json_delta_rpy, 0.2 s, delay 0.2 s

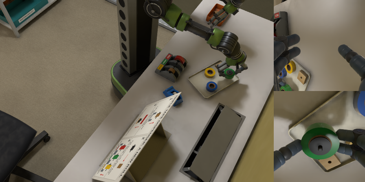R 553 57 51, 4 -1 -100, -57 -82 -1, 46, tips 0 -32 131, 12 31 133, -12 31 133. L 295 193 118, -20 -61 -77, -16 79 -59, 61, tips 0 40 145, 12 -39 147, -12 -39 147. Base. Camera 888 -790 1127, -42 33 -85, 61 79 0

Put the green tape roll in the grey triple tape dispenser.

{"right": {"position": {"x": -25.4, "y": -44.2, "z": 11.6}, "rotation": {"roll": -6.1, "pitch": -12.7, "yaw": 4.6}, "grip": 0.25}, "left": {"position": {"x": 10.1, "y": -25.4, "z": 5.9}, "rotation": {"roll": -6.1, "pitch": -0.2, "yaw": 2.6}}}
